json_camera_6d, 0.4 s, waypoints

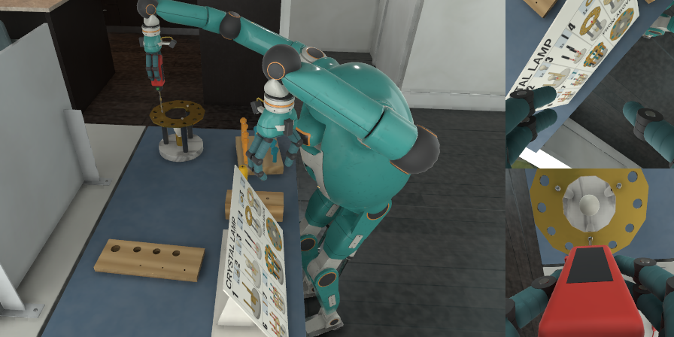R -350 -347 1455, -2 80 60, -5 60 -80, 36, tips 0 -25 145, 12 27 146, -12 27 146. L 48 -5 875, -2 80 60, 83 -32 45, 60, tips 0 39 145, 12 -38 146, -12 -38 146. Base. Camera 933, 2 -80 -60
{"right": {"position": [-0.350, -0.347, 1.455], "rotation": [0.998, 0.046, -0.031, -0.053, 0.602, -0.797], "gripper": 0.036, "thumb": [0.000, -0.025, 0.145], "index": [0.012, 0.027, 0.146], "middle": [-0.012, 0.027, 0.146]}, "left": {"position": [0.048, -0.005, 0.875], "rotation": [-0.554, -0.508, 0.660, 0.832, -0.317, 0.455], "gripper": 0.060, "thumb": [0.000, 0.039, 0.145], "index": [0.012, -0.038, 0.146], "middle": [-0.012, -0.038, 0.146]}, "base": [0.000, 0.000, 0.000]}

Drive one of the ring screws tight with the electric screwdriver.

{"right": {"position": [-0.352, -0.343, 1.459], "rotation": [0.999, 0.042, -0.035, -0.053, 0.604, -0.795], "gripper": 0.021, "thumb": [0.000, 0.001, 0.134], "index": [0.012, 0.004, 0.139], "middle": [-0.012, 0.006, 0.140]}, "left": {"position": [0.047, -0.005, 0.875], "rotation": [-0.554, -0.507, 0.660, 0.832, -0.317, 0.455], "gripper": 0.060, "thumb": [0.000, 0.039, 0.145], "index": [0.012, -0.038, 0.146], "middle": [-0.012, -0.038, 0.146]}, "base": [0.000, 0.000, 0.000]}
